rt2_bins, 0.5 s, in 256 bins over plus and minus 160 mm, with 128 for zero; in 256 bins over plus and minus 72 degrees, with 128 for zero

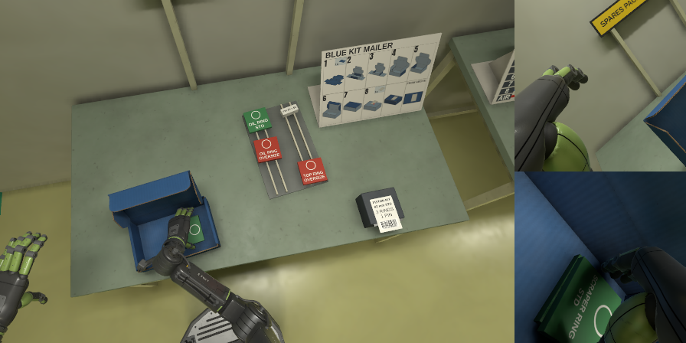R 520 -40 828, 1 -32 -95, 100 2 1, 96, tips 15 -13 122, 21 107 124, 4 107 125, -13 108 121, -28 106 101. L 462 240 1167, 51 -31 -80, -70 40 -60, 96, tips 15 36 106, 21 -130 107, 4 -131 108, -12 -131 104, -30 -124 84. Base. Camera 271 -212 1945, 32 -10 -94, -31 -95 0

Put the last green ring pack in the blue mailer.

0 124 128 184 129 105 128 0 128 128 128 128 128 128 128 128 128 128 128 128 128 128 128 128 128 128 128 128 128 0 128 128 128 128 128 128 128 128 128 128 128 128 128 128 128 128 128 128
